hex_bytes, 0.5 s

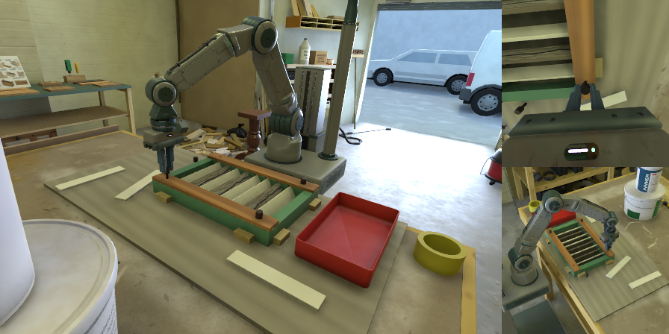R -239 360 803, -1 100 0, -57 0 -82, 16. Base. Camera 463, 2 40 92, 100 -4 0

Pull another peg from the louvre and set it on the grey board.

7FD7FB778800800800FF9800800800
